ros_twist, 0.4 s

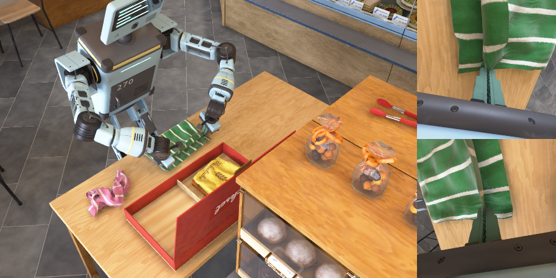R 473 -124 39, -35 24 -91, 94 4 -35, 2. L 449 158 37, -36 -1 -93, -93 12 35, 2. Base. Camera 1582 -834 1433, -54 48 -69, 68 73 -2

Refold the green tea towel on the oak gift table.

right_twist: {linear: {x: 0.020, y: 0.001, z: -0.033}, angular: {x: 0.01, y: 0.02, z: 0.00}}
right_gripper: {position: 0.000}
left_twist: {linear: {x: 0.018, y: 0.000, z: -0.029}, angular: {x: 0.02, y: 0.02, z: 0.03}}
left_gripper: {position: 0.000}
cmd_vel: {linear: {x: 0.000, y: 0.000}, angular: {z: 0.000}}
